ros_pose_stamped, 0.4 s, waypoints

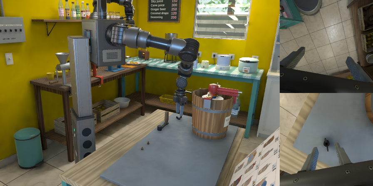R 456 -324 61, 0 0 -100, -16 -99 0, 44. L 448 474 526, 0 0 -100, 0 100 0, 110. Base. Camera -425 -1482 640, 43 85 -30, 89 -45 1
right_pose: {position: {x: 0.4556, y: -0.3244, z: 0.0607}, orientation: {x: 0.997, y: -0.082, z: -0.001, w: 0.001}}
right_gripper: {position: 0.0443}
left_pose: {position: {x: 0.4483, y: 0.4737, z: 0.5265}, orientation: {x: 0.000, y: -1.000, z: 0.000, w: 0.000}}
left_gripper: {position: 0.1100}
base: {forward: 0.0000, left: 0.0000, turn_left: 0.000}

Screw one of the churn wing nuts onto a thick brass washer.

right_pose: {position: {x: 0.4553, y: -0.3240, z: 0.0254}, orientation: {x: 0.997, y: -0.082, z: 0.002, w: -0.001}}
left_pose: {position: {x: 0.4483, y: 0.4740, z: 0.5264}, orientation: {x: 0.000, y: -1.000, z: 0.000, w: 0.000}}
